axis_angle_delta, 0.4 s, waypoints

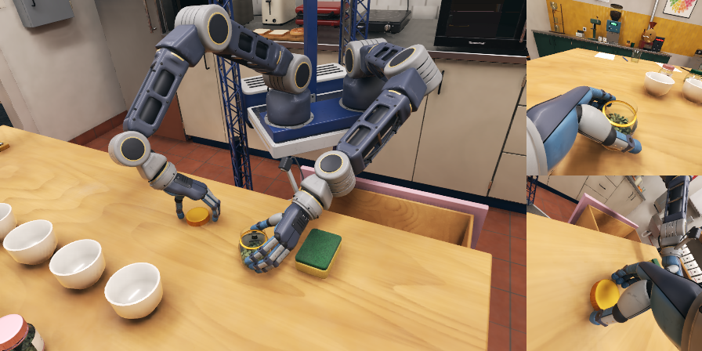R 565 -493 917, 0 0 -100, 26 97 0, 66, tips 13 0 104, 17 79 105, 3 79 105, -10 80 102. L 737 -403 943, -29 -80 -53, -94 34 0, 77, tips 13 6 104, 18 -84 105, 3 -85 105, -10 -84 102. Camera 1257 -500 1456, -81 20 -56, 29 96 -7

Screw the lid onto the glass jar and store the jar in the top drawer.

right position: 0.0 0.0 0.0; rotation: -0.89 -0.45 -0.08 0.1; gripper: 6.2; thumb: 0.0 0.3 0.0; index: 0.0 -0.3 0.0; middle: 0.0 -0.3 0.0; ring: 0.0 -0.3 0.0
left position: 0.0 -0.1 0.0; rotation: 0.11 -0.84 0.54 0.1; gripper: 7.3; thumb: 0.0 -0.3 0.0; index: 0.0 0.3 0.0; middle: 0.0 0.3 0.0; ring: 0.0 0.3 0.0
